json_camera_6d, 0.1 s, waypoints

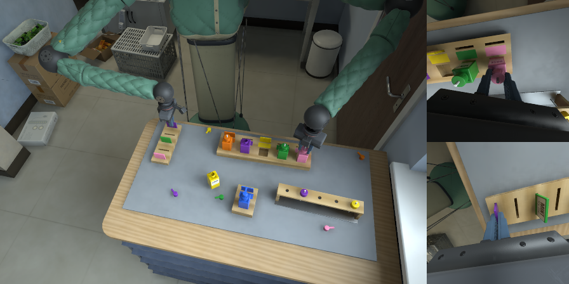R -199 -91 1411, 5 57 82, -23 81 -54, 4. L 379 29 1225, 5 56 82, 83 44 -35, 27. Base. Camera 1159, -5 -57 -82
{"right": {"position": [-0.199, -0.091, 1.411], "rotation": [0.972, 0.164, -0.169, -0.231, 0.808, -0.542], "gripper": 0.004}, "left": {"position": [0.379, 0.029, 1.225], "rotation": [0.559, -0.701, 0.443, 0.827, 0.438, -0.351], "gripper": 0.027}, "base": [0.000, 0.000, 0.000]}

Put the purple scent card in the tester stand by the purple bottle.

{"right": {"position": [-0.199, -0.091, 1.411], "rotation": [0.973, 0.153, -0.172, -0.223, 0.809, -0.544], "gripper": 0.000}, "left": {"position": [0.379, 0.029, 1.225], "rotation": [0.766, -0.551, 0.330, 0.640, 0.611, -0.465], "gripper": 0.020}, "base": [0.000, 0.000, 0.001]}
